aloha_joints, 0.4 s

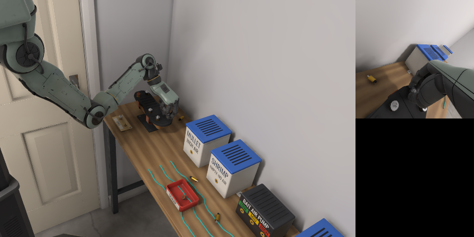R joints -1 27 84 -39 -105 74, 658 -107 119, 0 0 -100, 7 -100 0, 11, tips 20 40 149, 31 70 150, 8 70 150, -14 52 67. Torso joints 749. Base. Camera -297 -788 1014, 66 43 -62, 60 -79 9
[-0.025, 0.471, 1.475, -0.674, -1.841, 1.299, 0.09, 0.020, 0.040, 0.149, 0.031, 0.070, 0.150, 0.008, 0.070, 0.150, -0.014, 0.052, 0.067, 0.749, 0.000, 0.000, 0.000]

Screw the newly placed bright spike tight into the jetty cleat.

[-0.001, 0.391, 1.606, -0.606, -1.714, 1.040, 0.13, 0.020, 0.037, 0.149, 0.031, 0.073, 0.150, 0.008, 0.074, 0.150, -0.014, 0.052, 0.067, 0.749, 0.000, 0.000, 0.000]
